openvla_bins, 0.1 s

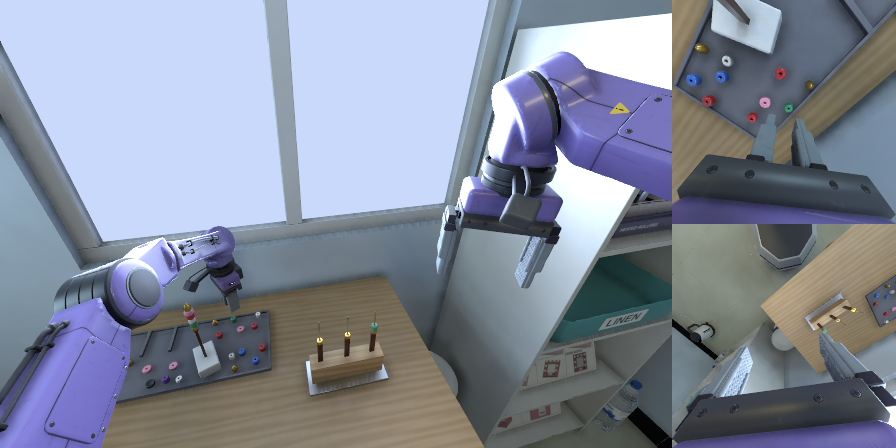R 202 61 386, 0 86 51, -97 -13 21, 94. L -303 229 810, 1 86 51, -68 -37 63, 25. Base. Camera 699, 0 -86 -51

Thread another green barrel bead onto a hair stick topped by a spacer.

128 128 128 128 128 128 255 128 132 130 128 128 128 68 128 128 128
